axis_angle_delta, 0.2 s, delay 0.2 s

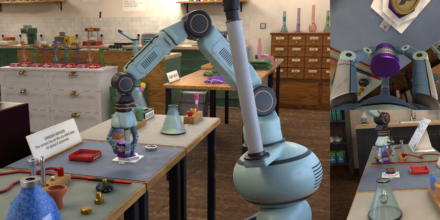R 336 360 67, 0 0 -100, -95 -32 0, 49, tips 0 -32 146, 28 17 146, -29 18 146. Base. Camera -682 1743 539, 51 -84 -18, -86 -52 -1

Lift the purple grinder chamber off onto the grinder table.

position: -0.4 0.7 -3.9; rotation: 0.86 0.50 -0.05 0.3; gripper: 3.5; thumb: 0.0 2.6 -1.1; index: -3.2 -1.7 -1.8; middle: 3.3 -2.1 -1.9
base: 0.0 0.0 0.0
